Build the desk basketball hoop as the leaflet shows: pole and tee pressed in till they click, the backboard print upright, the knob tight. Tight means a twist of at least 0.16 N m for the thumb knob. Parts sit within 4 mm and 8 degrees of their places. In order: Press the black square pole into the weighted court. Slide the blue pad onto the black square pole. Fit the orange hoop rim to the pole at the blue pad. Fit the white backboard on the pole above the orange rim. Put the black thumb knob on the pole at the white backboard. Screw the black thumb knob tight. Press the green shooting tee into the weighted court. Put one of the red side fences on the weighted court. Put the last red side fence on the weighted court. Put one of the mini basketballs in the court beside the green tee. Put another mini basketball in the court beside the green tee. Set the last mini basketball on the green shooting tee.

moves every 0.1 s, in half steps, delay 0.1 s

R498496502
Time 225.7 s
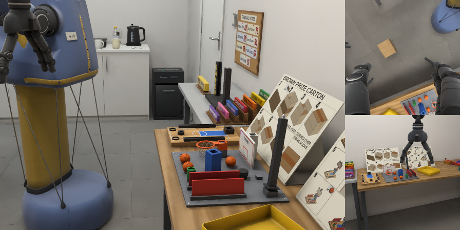C518 R393555511500600500540500592152t500408677i515590678m485590678e300460568

B503498499
B510494497
B519488495
R502502500 B528482492
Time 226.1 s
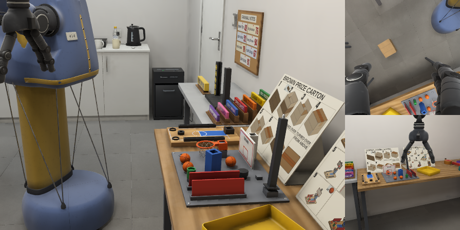C518 R393554508500600500540500592152t500408677i515590678m485590678e301460566

B536476490
B543472488
B549469486
B554465485
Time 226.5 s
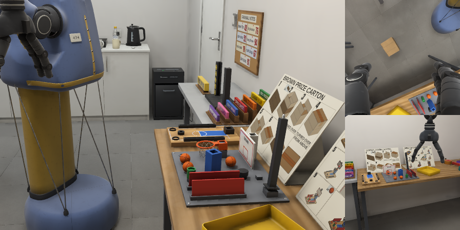C518 R396555489500600500543500590152t500408677i515590678m485590678e305461552

B555464485
B555464485
B554465485
B550467486
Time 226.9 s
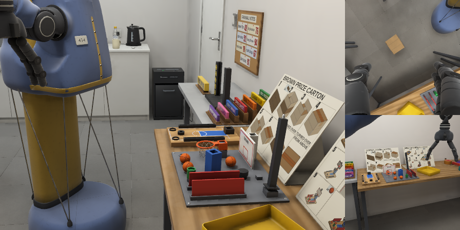C518 R400555463500600500547500588152t500408677i515590678m485590678e311461530

B545471488
B539476490
B531480492
B522486494
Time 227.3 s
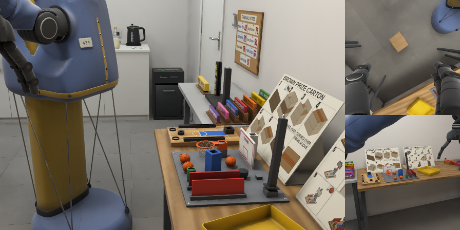C518 R402555443500600500550500586152t500408677i515590678m485590678e315460512

B512492496
hold
hold
hold
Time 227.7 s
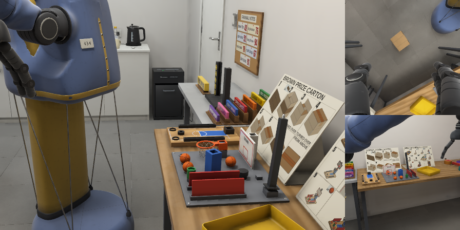C518 R402554438500600500551500586152t500408677i515590678m485590678e316460507

hold
hold
hold
hold
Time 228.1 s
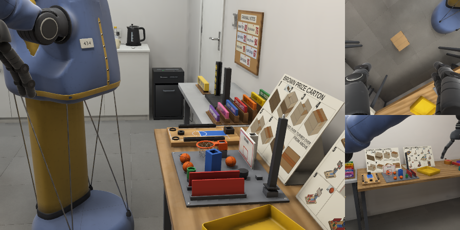C518 R402555438500600500551500586152t500408677i515590678m485590678e317460506

hold
R521502509497498496500t500507500i500493500m500493500e513486504
R547510516497494492500t500512500i500488500m500488500e524466513
R570516522496492488500t500511500i500489500m500489500e531458516
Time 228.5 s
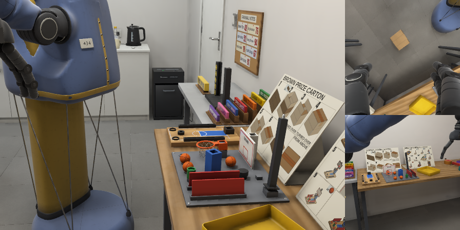C518 R405556439502600499550500587150t500413677i515585679m485585679e318459507

R587522528496490484500t500509499i500490499m500490499e523476505
R595524529494488483500t500507499i500489499m500490499e510510488
R595526529493488481500t500506500i500489500m500489500e503534475
R597528529495488478500t500506500i500488500m500488500
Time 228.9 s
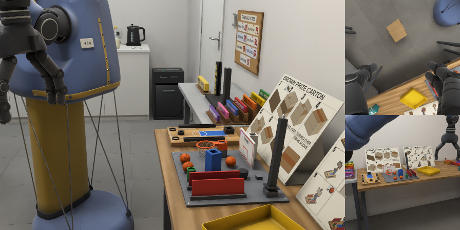C518 R425561444511599496543499590122t500425676i515570678m485570678e324452509

R597526529495488478500t500507500i500488500m500488500
R597526531493488481500t500508500i500488500m500488500
R599524530493488481500t500508500i500488500m500488500
R599526532495488480500t500509500i500488500m500488500
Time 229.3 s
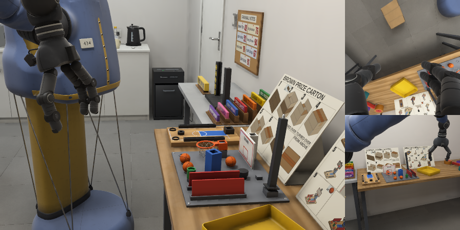C518 R446568449524597494534497594099t500434677i515555678m485556678e328459503

R597526531495488480500t500509500i500488500m500488500
R597526529493488479500t500510500i500489500m500488500
R597526529493488479500t500510500i500495500m500495500
R597526529493488481500t500510500i500496500m500496500
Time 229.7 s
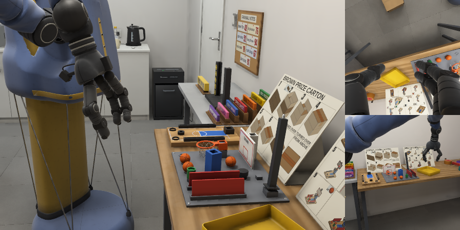C518 R468574455537593493525497597073t500446677i515541678m485541678e335463498

R599526530493488481500t500512500
R599526530495488478500t500502500i500497500m500497500
R597524529495488478500t500508499i500491499m500491499
R595526527495488480500t500502500i500499500m500499500
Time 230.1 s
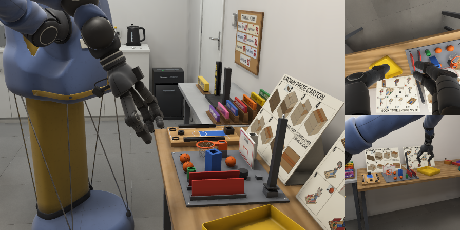C518 R490581461549587493516499599061t500455677i515538678m485538678e346467494

R593524527493488481500t500510499i500495499m500495499
R591524528493488481500t500501500i500504500m500504500
R588524526495488480500
R588524526496490482500
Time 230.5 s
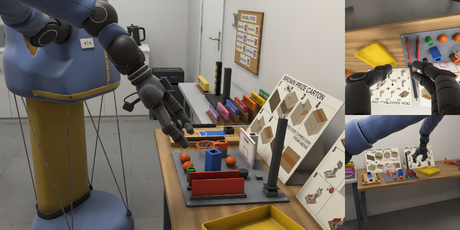C518 R511587467559580495507501600052t500462676i515536678m485536678e359471490

R586522524494490483500
R582522525494490483500
R580522525496490482500
R578520523496490482500
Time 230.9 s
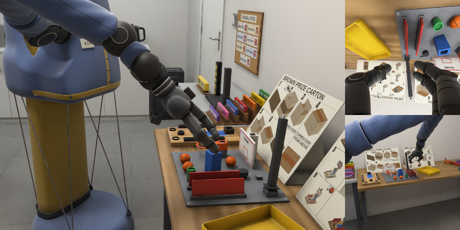C518 R530593472568573497500504600056t500460676i515538678m485538678e373476488

R578520523494490485500
R580522523494490485500
R582522525496490484500
R578522521496490484500
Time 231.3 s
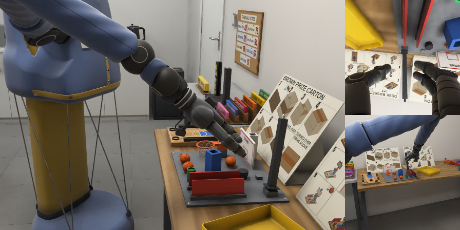C518 R548598476575566500493508599056t500460676i515538678m485538678e387482487

R574520520496490484500
R561520516496494488500
R544516510497498492500
R521508507
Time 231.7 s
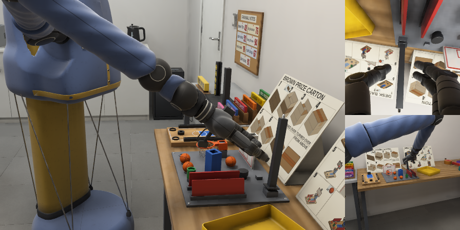C518 R563603480580560503488511599056t500460676i515538678m485538678e400490487

R505500503
hold
hold
hold
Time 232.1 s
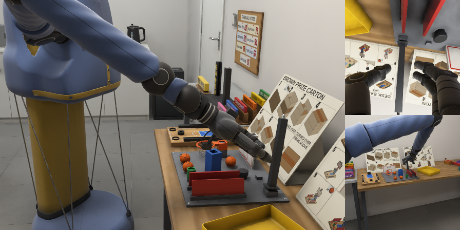C518 R564604480581559503488512599056t500460676i515538678m485538678e403491488

hold
R501494504
hold
hold
hold
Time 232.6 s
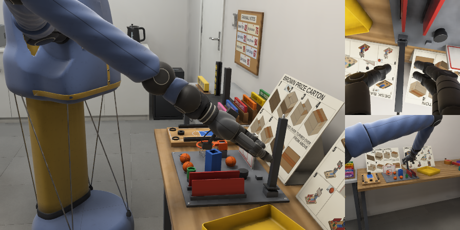C518 R564603480581559503488512599056t500460676i515538678m485538678e403491488

R512504498
R524512497
R530518498500498500500e546516510
R530518498e557504518
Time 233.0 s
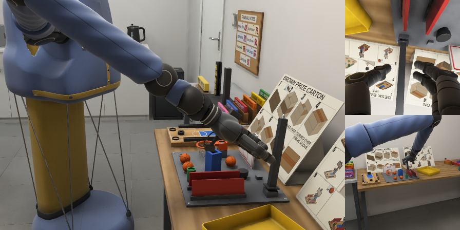C518 R567605479581559503488512599056t500460676i515538678m485538678e406493488

R528514500e560498522
R523510503e553498521
R513504504e536502513
Re517508504
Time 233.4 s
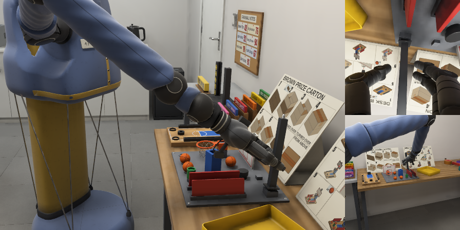C518 R573609479581559504487511598056t500460676i515538678m485538678e417491493

hold
hold
Rt500504500i500496500m500496500
Rt500511500i500489500m500489500
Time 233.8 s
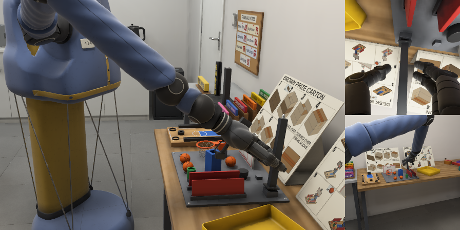C518 R574610479581559504487511599056t500460676i515538678m485538678e418490493

Rt500511500i500489500m500489500
Rt500511500i500489500m500489500
Rt500511500i500489500m500489500
Rt500511500i500489500m500489500
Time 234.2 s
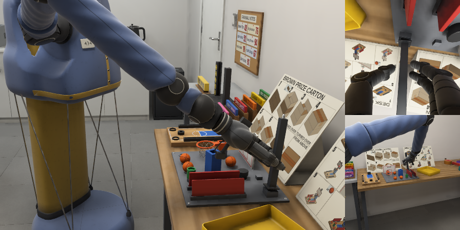C518 R574610479581559504487511599033t500472676i515527678m485527678e418490493

Rt500502500i500499500m500499500
Rt500508497i500494498m500494498
Rt500516493i500488495m500488495
Rt500520491i500484494m500484494
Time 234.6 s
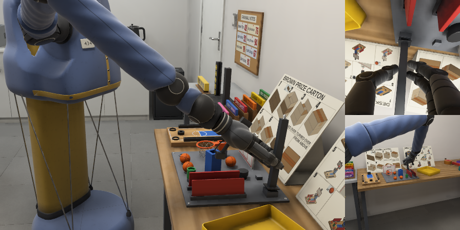C518 R574610479581559504487511599018t500480676i515520678m485520678e418490493

Ri500484494
R498494500504500497500i500484494
R495492497507498495500e502512498
R493492495507496495500e508508501
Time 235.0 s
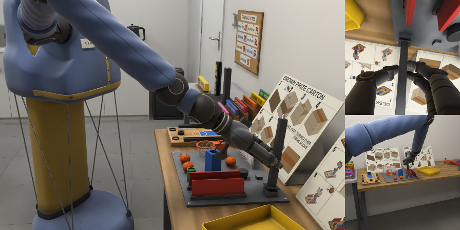C518 R574610479581558504487510599014t500482675i515519677m485518677e418491493

R495490497507496495500e506510499
R493478495509498495500e495514493
R489464495511498492500
R476446503509498493500
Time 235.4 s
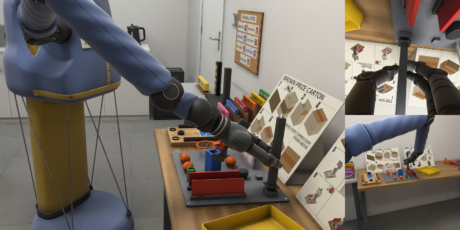C518 R573608477583555510485504599014t500482675i515519677m485518677e417491493

R460436516505498495500
R440436531
R421444543502498500500
R412454551
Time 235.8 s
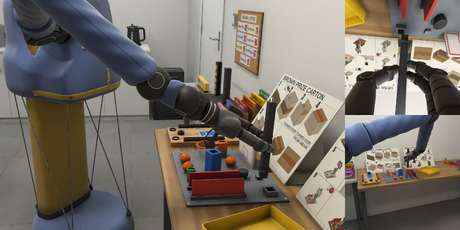C518 R564596480585551513485501599014t500482675i515519677m485518677e404484490

R410462551500496500500
R408468551
R406468552500496500500e411480496
R406470552e409480501
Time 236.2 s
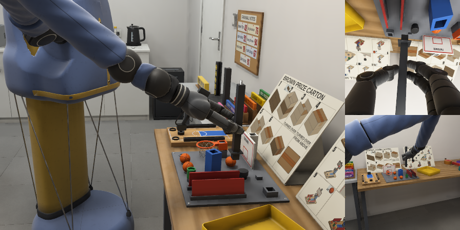C518 R544587491585550514483501599014t500482675i515519677m485518677e384476489

R406470552e405486501
R406468552500496500500e402492504
R406468552e398496506
R408470551e398502508
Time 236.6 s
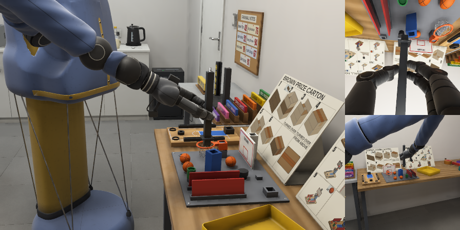C518 R524581501585550515482501598014t500482675i515519677m485518677e362471490

R412470551502496502500e398506510
R418472548e401512512
R427476541e411512515
R436480535500498500500e423510515
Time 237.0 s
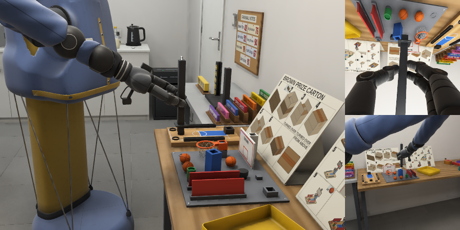C518 R504575512585550517480500598014t500482675i515519677m485518677e339472493

R448482530e437508515
R465488521e457510510
R485494510500498502500e480508503
hold
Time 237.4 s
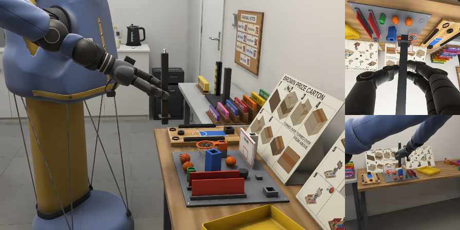C518 R493571518585549517480500598014t500482675i515519677m485518677e326473496

hold
hold
hold
hold
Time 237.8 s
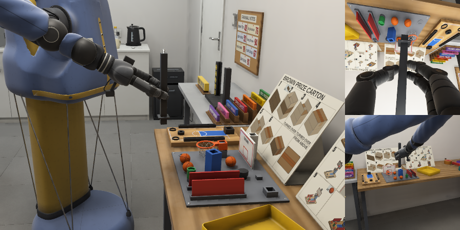C518 R493572518585550518479500598014t500482675i515519677m485518677e325473496

R498496502
R498496498
R495496497500502500500
R495496497
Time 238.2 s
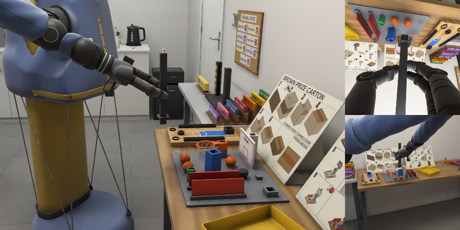C518 R493572517585550518479500598014t500482675i515519677m485518677e325473496

R495496497498504500500
R495496493498504500500
R493496491500504500500
R492498489500504500500
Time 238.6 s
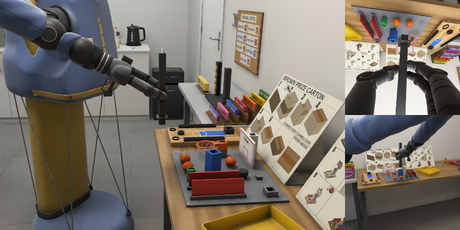C518 R492571515585550516481500598014t500482675i515519677m485518677e323473497

R492496489500506500500
R492496487500506500500
R490496487500506500500
R488498486500508500500
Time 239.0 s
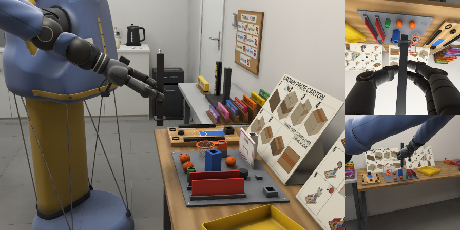C518 R490571512586550513485500599014t500482675i515519677m485518677e321474497

R488496484498508500500
R487498482498508500500e478520501
R487500482500508500500e474526500
R487500480500510500500e476526499
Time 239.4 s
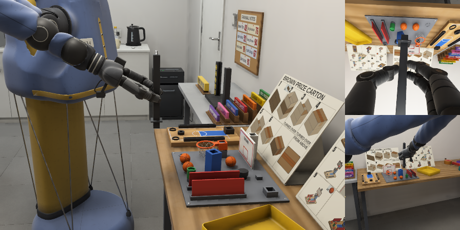C518 R488571508586550508491500600014t500482675i515519677m485518677e317476498

R487500480500512500500e474526500
R485504482500512500500e473534498
R487504482498510500500e471542496
R487506482498510500500e473548496
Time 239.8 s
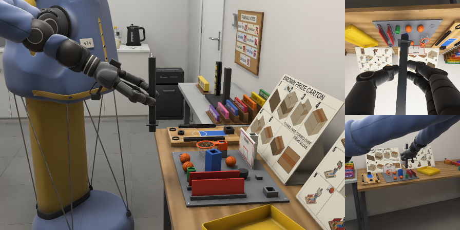C518 R485573503587550501499500600014t500482675i515519677m485518677e311481498

R492506485500510500500t500518493i500484494m500484494e473552494
R495506491500508500500e477554493
R495504493500508500500e481554495
R495504495500508500500e481558495
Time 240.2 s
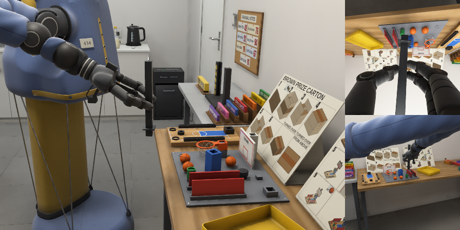C518 R483575499587550495505500600014t500482675i515519677m485518677e306492497

R497504496500506500500e479564493
R500506498500504502500e485564492
R500506498498504502500e487562494
R500504500498506500500e487562496
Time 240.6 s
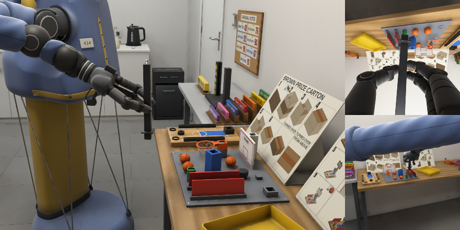C518 R482576497586550492509500600014t500482676i515519677m485518677e302505495

R502504502e489562495
R502504502500504500500e495552497
R504504501500504500500e497546496
R505504503500504500500e498538498
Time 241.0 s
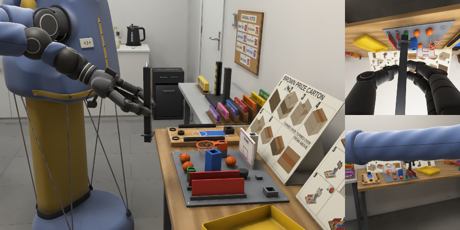C518 R482578496586550489513501599014t500482676i515519677m485518677e301518494

R505502503500504500500e500530498
R505506505500504500500e501532496
R507502505
R507508507500504500500
